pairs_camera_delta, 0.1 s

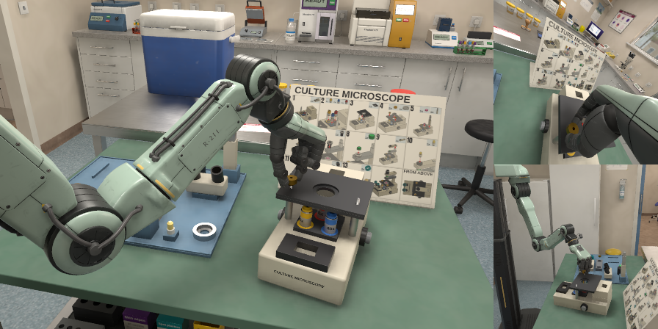R 95 25 812, -1 89 46, 81 -26 53, 10, tips 20 36 148, 21 75 150, 8 54 76, -13 51 68. Camera 561, 3 -89 -45

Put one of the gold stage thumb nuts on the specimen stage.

position x=+0 y=+3 z=+2 grip=-10 thumb thumb_x=+0 thumb_y=+10 thumb_z=-2 index index_x=+1 index_y=-10 index_z=-3 middle middle_x=+0 middle_y=+0 middle_z=+0 ring ring_x=+0 ring_y=+0 ring_z=+0
